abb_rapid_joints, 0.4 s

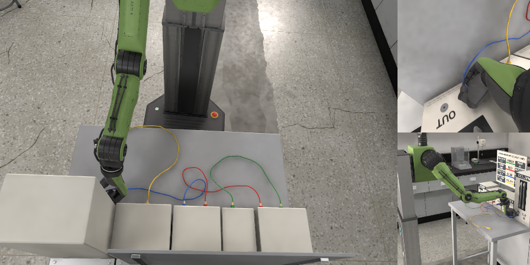R joints 35 2 55 -60 -123, 681 -238 44, 67 -54 -51, -5 65 -76, 0, tips 19 37 105, 19 53 107, 7 44 63, -10 43 56. Torso joints 808. Base. Camera 899 12 1008, -47 4 -88, -7 99 9
MoveAbsJ [34.5,2.4,55.2,-59.6,-122.6], vmax, fine, tool0;
g_MoveTo 0.0;
Set_thumb [18.7,37.5,104.8];
Set_index [19.1,52.8,107.1];
Set_middle [6.8,44.5,63.1];
Set_ring [-10.2,43.0,55.8];
Set_torso [807.8];
Set_base [0.0,0.0,0.0];

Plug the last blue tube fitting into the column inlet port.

MoveAbsJ [34.8,2.3,55.0,-59.4,-122.6], vmax, fine, tool0;
Set_thumb [18.0,39.9,103.8];
Set_index [19.6,50.7,104.9];
Set_middle [6.8,44.7,63.9];
Set_ring [-10.2,42.0,58.3];
